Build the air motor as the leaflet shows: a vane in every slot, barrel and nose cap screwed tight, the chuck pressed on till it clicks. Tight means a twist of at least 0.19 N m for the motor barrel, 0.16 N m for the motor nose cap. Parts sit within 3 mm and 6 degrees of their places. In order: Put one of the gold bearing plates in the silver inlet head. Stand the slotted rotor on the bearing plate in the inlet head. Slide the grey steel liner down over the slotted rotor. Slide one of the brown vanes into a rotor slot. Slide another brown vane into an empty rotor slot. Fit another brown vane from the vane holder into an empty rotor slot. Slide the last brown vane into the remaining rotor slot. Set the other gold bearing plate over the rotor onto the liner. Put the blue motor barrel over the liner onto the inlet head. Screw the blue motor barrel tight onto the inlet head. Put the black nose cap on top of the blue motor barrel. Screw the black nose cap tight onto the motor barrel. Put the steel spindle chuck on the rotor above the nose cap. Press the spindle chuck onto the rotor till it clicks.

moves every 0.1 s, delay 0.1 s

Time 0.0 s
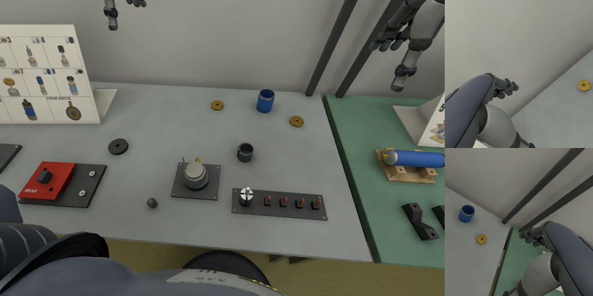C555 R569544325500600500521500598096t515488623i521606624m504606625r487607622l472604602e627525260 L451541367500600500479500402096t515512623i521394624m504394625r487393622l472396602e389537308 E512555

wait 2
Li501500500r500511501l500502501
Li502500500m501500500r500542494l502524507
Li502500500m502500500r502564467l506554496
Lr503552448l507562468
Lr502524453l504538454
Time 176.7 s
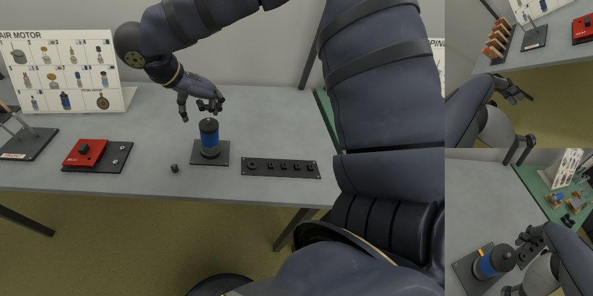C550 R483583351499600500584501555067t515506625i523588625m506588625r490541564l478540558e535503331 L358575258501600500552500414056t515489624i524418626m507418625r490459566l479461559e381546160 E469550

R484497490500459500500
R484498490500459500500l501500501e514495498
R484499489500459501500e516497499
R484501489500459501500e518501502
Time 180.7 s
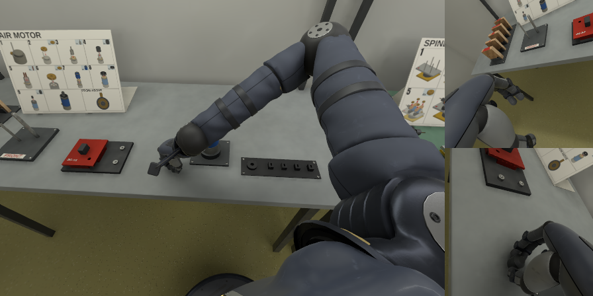C550 R462626338500600499425500566014t515534623i524563625m506562625r490540562l479540556e548540346 L358575258501600500552500414056t515489624i524418626m507418625r490459566l479461559e381546160 E469550

R501485500m499492497r500500497l500500498
R502472501i498492497l500500498
R502458502500501500500r500501497l500500498
R505448503500503500500e515466491
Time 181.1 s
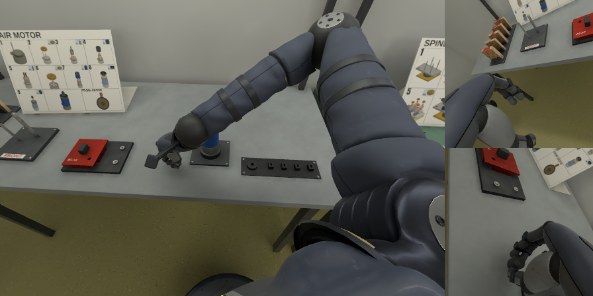C550 R463615338500600499425500566014t515533624i523562625m506561624r490540559l479540553e552533345 L358575258501600500552500414056t515489624i524418626m507418625r490459566l479461559e381546160 E469550

R509443506500505500500t501515496m500494498r500501498l500501498e519464488
R516443510500508500500e525466485
R524447515500513499500t501515495r499501498e529475485
R534460522500518499500e533485486
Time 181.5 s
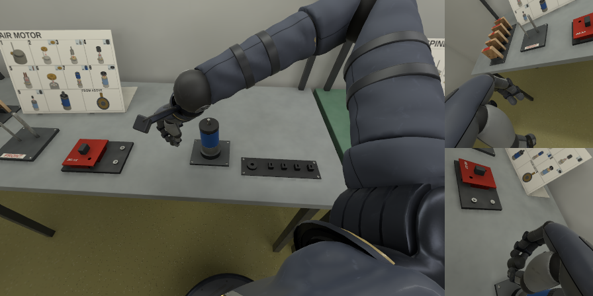C550 R469591343500600500434500575014t515533624i523562625m506562625r490541557l478541552e563519339 L358575258501600500552500414056t515489624i524418626m507418625r490459566l479461559e381546160 E469550

R542474528500522500500e536494487
R543487529500523500500
R539496525500521499500
R526504517500515499500
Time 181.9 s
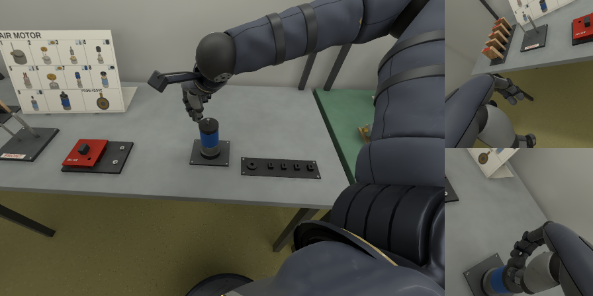C550 R487584354499600500461500592014t515533624i523562625m506562625r490542556l478541551e576520334 L358575258501600500552500414056t515489624i524418626m507418625r490459566l479461559e381546160 E469550

R513508509500508499500
R505507504
hold
hold
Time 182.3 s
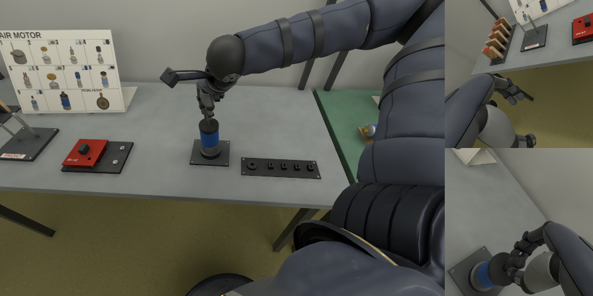C550 R490586356500600500468500595014t515533624i523562625m506562625r490542556l478541551e578521334 L358575258501600500552500414056t515489624i524418626m507418625r490459566l479461559e381546160 E469550

hold
R500502499
R500504498501500499500
R500505498
R500505499t500514496m500493497r500501499
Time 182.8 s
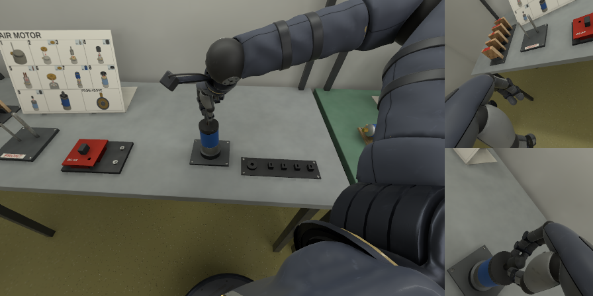C550 R490588356501600501468500595014t515533624i523562625m506562625r490542556l478541551e577521335 L358575258501600500552500414056t515489624i524418626m507418625r490459566l479461559e381546160 E469550

R500505499
R500504499
hold
R500500500
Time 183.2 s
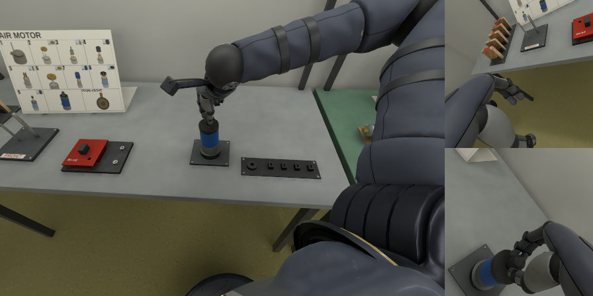C550 R490590355501600501468500595014t514533624i523562625m506562625r490543556l478541551e577522335 L358575258501600500552500414056t515489624i524418626m507418625r490459566l479461559e381546160 E469550

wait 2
R500501500
R500503500
R500504500
R500503500499500500500
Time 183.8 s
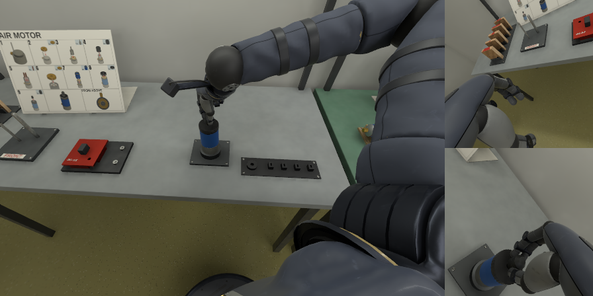C550 R490591356501600501468500595014t514533624i523562625m506562625r490543556l478541551e577523335 L358575258501600500552500414056t515489624i524418626m507418625r490459566l479461559e381546160 E469550

hold
hold
hold
Rt501507498i500496499m500496499
Rt500499500i500499500m500499500
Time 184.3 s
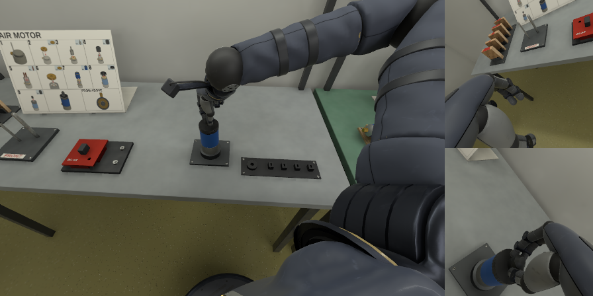C550 R490591356501600500468501595014t514533624i523562625m506562625r490543556l478541551e577523335 L358575258501600500552500414056t515489624i524418626m507418625r490459566l479461559e381546160 E469550

Rt500498500i500502500m500502500
Rt500498500i500503500m500503500
Rt500498500i500503500m500503500
Rm500502500
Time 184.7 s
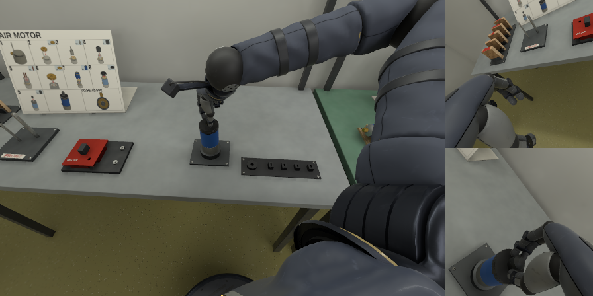C550 R490591356501600500468501595021t514530624i524565625m506565625r490543556l478541551e577523335 L358575258501600500552500414056t515489624i524418626m507418625r490459566l479461559e381546160 E469550

Rt500498500i499500500r500499502l500499502
Ri499500500r500498506l500499504
R500498500t501498500i500501500m500501500r500498506l500499503
R500494501r500498504l501499505e501495498
R500491501500500501500r500500504l501499504e502494497
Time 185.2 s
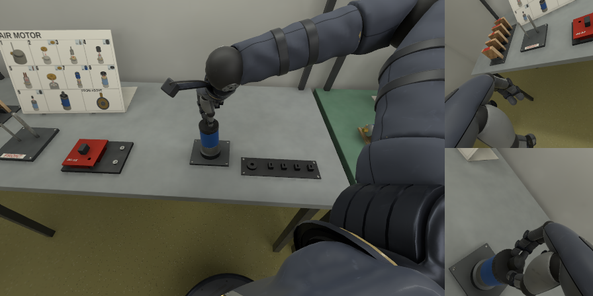C550 R490590356501600500468501595024t515528624i523566625m506566625r490540562l478540555e577522335 L358575258501600500552500414056t515489624i524418626m507418625r490459566l479461559e381546160 E469550

R500490501l501499504
R501492501r500501503
Rr500500502
hold
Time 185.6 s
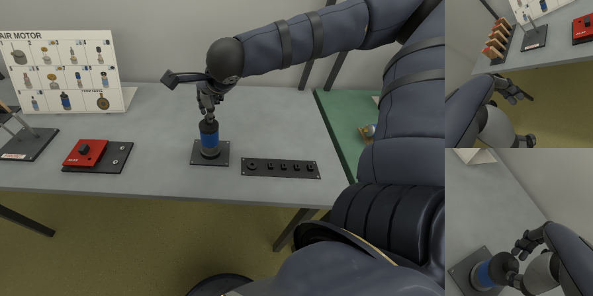C550 R490587356500600500468500595024t515527624i523566625m506566625r490540565l479539559e578521334 L358576258501600500552500414056t515489624i524418626m507418625r490459566l479461559e381546160 E469550

hold
Rt500505500i500496500m500495500
hold
Ri500496500
Rt500504500i500496500m500495500
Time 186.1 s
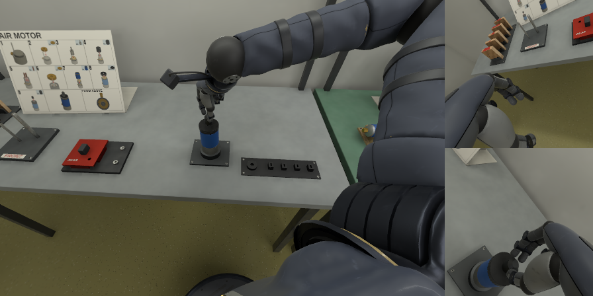C550 R490587356500600500468500595016t515531624i523563625m506562625r490540566l479539559e578521334 L358576258501600500552500414056t515489624i524418626m507418625r490459566l479461559e381546160 E469550

Rt500499500i500496500m500495500
Rt500499500i500496500
Rt500507498i500498499m500498499
Rt501510497r500500499l500500499
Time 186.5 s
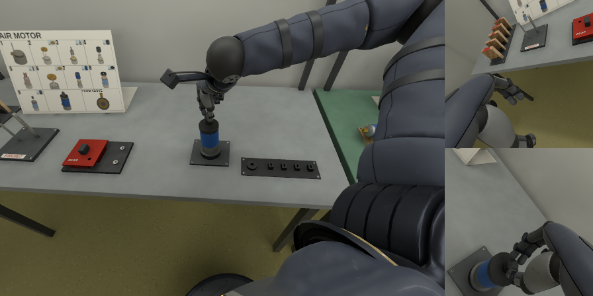C550 R490587356500600500468500595013t515531625i524559625m506558626r490540566l479539559e578521334 L358576258501600500552500414056t515489624i524418626m507418625r490459566l479461559e381546160 E469550

R500501499t501511497i500499499r500500498l500501498
R500504500t501508498i499498499m500497498
R500506500t500506499i499497499m500496498r500501498
R500508500
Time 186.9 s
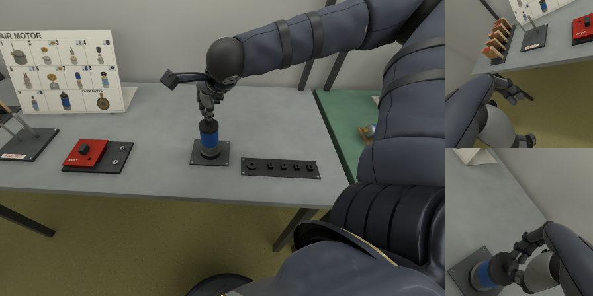C550 R490587356500600500468500595011t515534624i523560625m506560625r490540564l478540557e578521335 L358576258501600500552500414056t515489624i524418626m507418625r490459566l479461559e381546160 E469550

R500509500500500500500l501500499
hold
hold
R500505501t501505499i500498500m500497499
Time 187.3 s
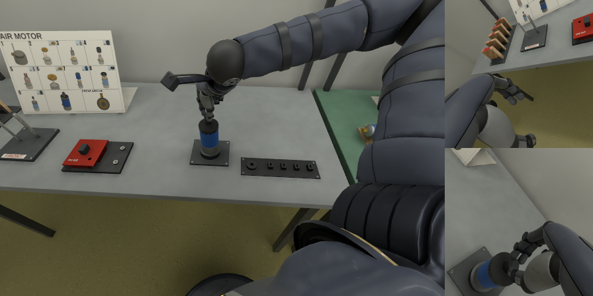C550 R490587357500600501468499595011t515534624i523560625m506559625r490541563l479540557e578522335 L358576258501600500552500414056t515489624i524418626m507418625r490459566l479461559e381546160 E469550

R500502501t500502500i500499500m500499500
R500499500t500499500i500501500m500501500
R500497500t500498500i500502500m500502500
Rt500496500i500504500m500504500
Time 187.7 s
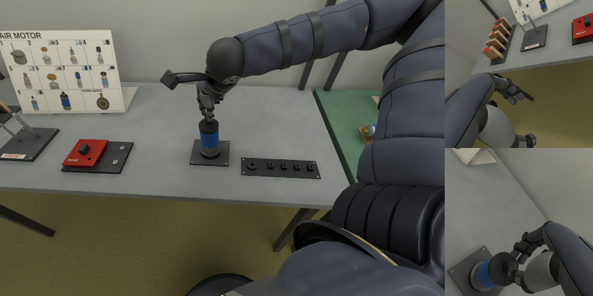C550 R490587356500600500468500595013t514532624i524561625m506560625r490541563l479540557e578521334 L358576258501600500552500414056t515489624i524418626m507418625r490459566l479461559e381546160 E469550

Rt500495500i500505500m500505500
R500503500t500495500i500505500m500506500r500500501l500500501
R500507500r500500502l500500502
R500509500t501498500
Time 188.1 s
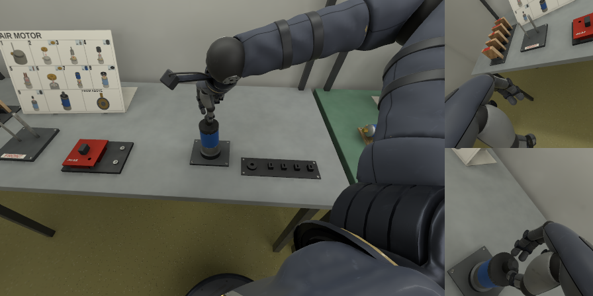C550 R490588356500600500468500595024t514527624i524566625m506567625r490541564l479540558e578522335 L358576258501600500552500414056t515489624i524418626m507418625r490459566l479461559e381546160 E469550

R500509500i500501500r500500502
R500507500r500499501l500499501
R500504500r500499501
Rt500499500
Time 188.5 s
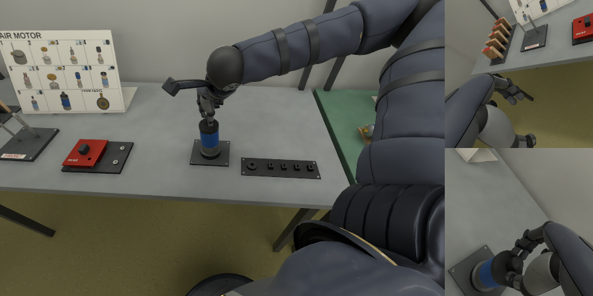C550 R490591356500600500468500595026t515526624i524567625m506567625r490540566l479539559e577523335 L358576258501600500552500414056t515489624i524418626m507418625r490459566l479461559e381546160 E469550

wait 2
Rt500508500i500493500m500492500
Rt500502500i500501500m501500500
Rt500506499i500499500m500498499r500500499l500500499
Rt500499500i500496500m500495500r500500501l501500500
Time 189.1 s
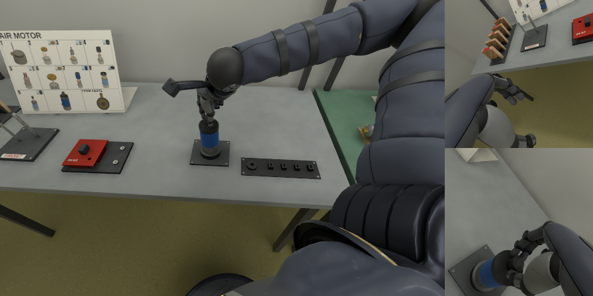C550 R490591356500600500468500595021t515529624i524565625m506564625r490540566l479539559e577523335 L358576258501600500552500414056t515489624i524418626m507418625r490459566l479461559e381546160 E469550

Rt500499500i500495500m500496500r500500501
Rm500496500r500500501l500500501
Ri500496500m500501500
Rt500504500i500499500m500498500r500500499
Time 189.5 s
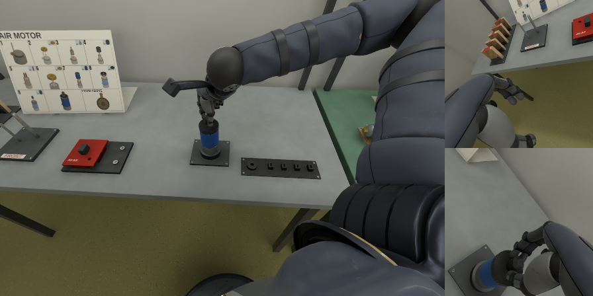C550 R490591356500600500468500595018t515528624i524561625m506562625r490540566l478539560e577523335 L358576258501600500552500414056t515489624i524418626m507418625r490459566l479461559e381546160 E469550

Rt501508498i499498499m500496498r500500497l500501498
Rt501507499m500497499l501500497
Ri499497499m500497499r500500497l501501497
R500499500t500506499m500496499r500500497l501501497
R500497500t500507498i500496499r500500497
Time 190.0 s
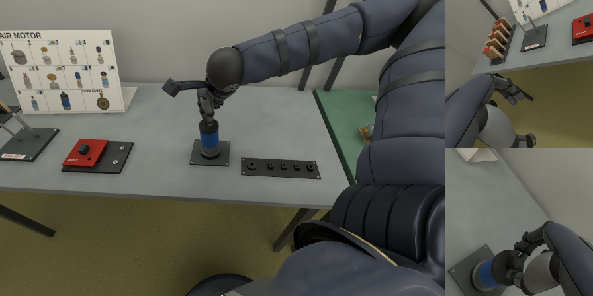C550 R490591356500600500467500595016t515530624i523561625m506561625r490540563l479540556e577523335 L358576258501600500552500414056t515489624i524418626m507418625r490459566l479461559e381546160 E469550

R500497500m500495498r500500497l500500498
R500497500r500500497l500500498
Rt500508498i499495499l500500498
Rt500510498m499494498r500501497l500501498
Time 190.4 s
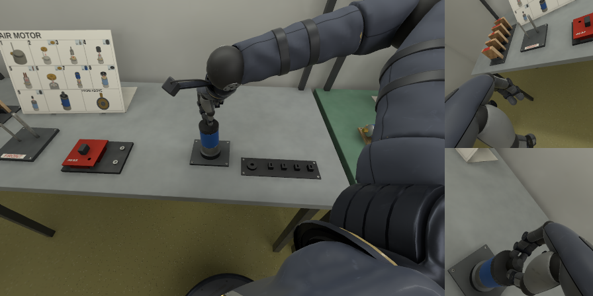C550 R490590356500600500468500595016t515530624i524561625m507561625r490540559l479540554e577523335 L358576258501600500552500414056t515489624i524418626m507418625r490459566l479461559e381546159 E469550

Rt501511497i499495498l500501498
Ri499495498
Rt500505498i500497499m500497498
R500497500t500499500i500500501m501500500r500499501l500499501
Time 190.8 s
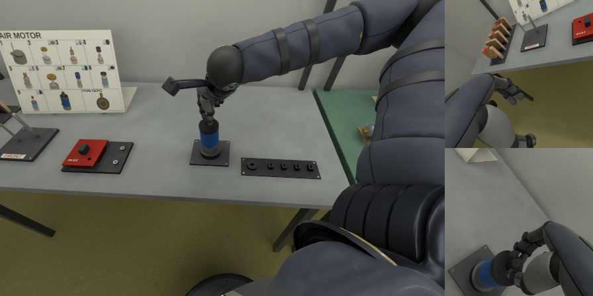C550 R490590356500600500468500595015t515530624i524561625m506560626r490541557l478541552e577523335 L358576258501600500552500414056t515489624i524418626m507418625r490459566l479461559e381546159 E469550

Rt500498500i500502500m501502500
R500497499t500497500i500503500m500503500
R501495499t500497500i500504500m500504500
R501491500t500493500i500509500m500509500r500500502l501500502
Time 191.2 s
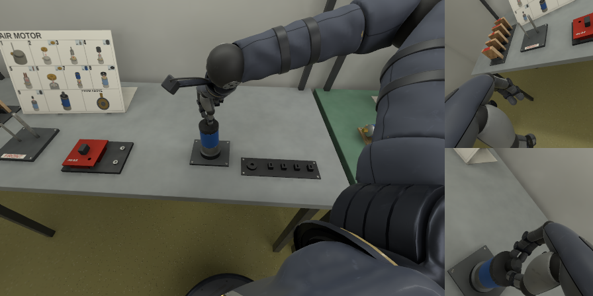C550 R490589356500600500467500595022t515527624i524564625m506563626r491540558l478540553e578522335 L358576258501600500552500414056t515489624i524418626m507418625r490459566l479461559e381546160 E469550

R504482498500499500500t500486500i500516500m500516500l500500502e507492493
R509471493500496500500t500484500i500518500m500519500r500501504e517492488
R518467486500491500500r500500504l500500502e529499483
R526473481500487500500r500500502
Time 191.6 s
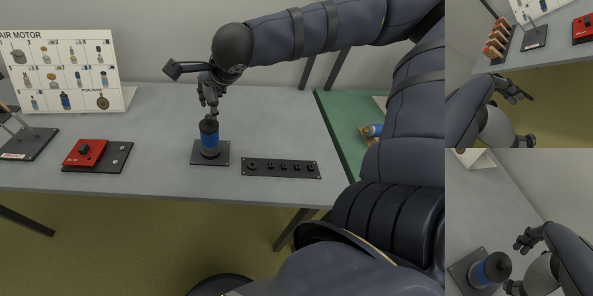C550 R494578353500600500461500592056t515511624i524582626m506583626r491540562l478540555e585520330 L358575258501600500552500414056t515489624i524418626m507418625r490459566l479461559e381546160 E469550

R526482481500488500500r500500502l500500502
R520491486499491500500r499500502l500500502
R511497493499494500500
R503499498r500500502l501499503
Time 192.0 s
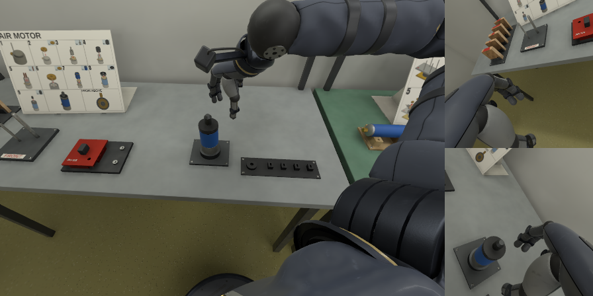C550 R503573347499600500449499586060t515509624i524584626m506584626r490540564l478540558e597527324 L358575258501600500552500414056t515489624i524418626m507418625r490459566l479461559e380546160 E469550

hold
Rl500500501
Rl500500501
hold
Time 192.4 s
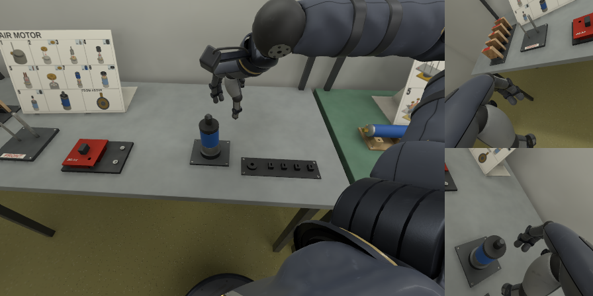C550 R503573347499600500448500586060t515509624i524584626m506584626r490540566l478539559e597527324 L358575258501600500552500414056t515489624i524418626m507418625r490459566l479461559e381546160 E469550

hold
hold
hold
Rl500500499
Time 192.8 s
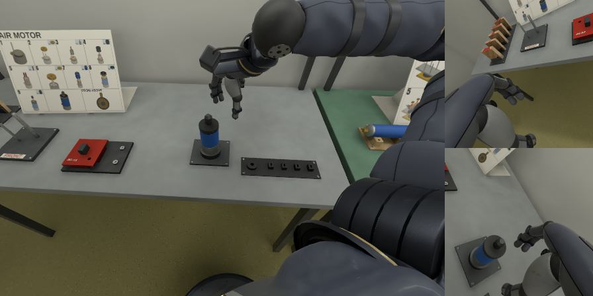C550 R503573347499600500448500586060t515509624i524584626m506584626r490540566l479539560e597527324 L358575258501600500552500414056t515489624i524418626m507418625r490459566l479461559e381546160 E469550

hold
hold
hold
hold
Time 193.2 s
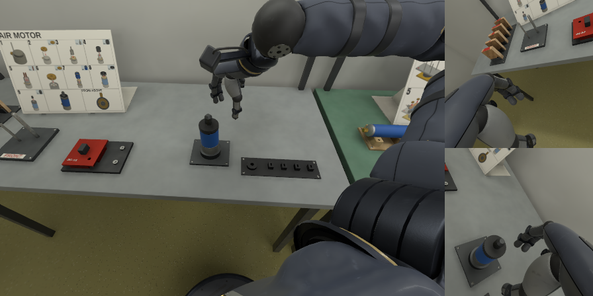C550 R503573347499600500448500586060t515509624i524584626m506584626r490540566l478539559e597527324 L358575258501600500552500414056t515489624i524418626m507418625r490459566l479461559e381546160 E469550

done
